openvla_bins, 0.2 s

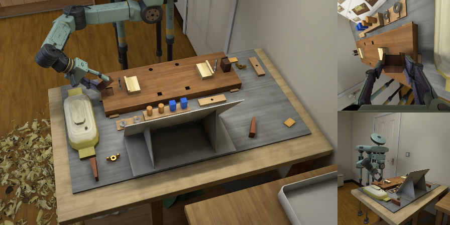R -288 -126 1375, 67 34 66, -73 48 49, 51. Base. Camera 1120, 1 -63 -78

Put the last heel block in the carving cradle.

129 127 129 106 118 103 90 128 128 128
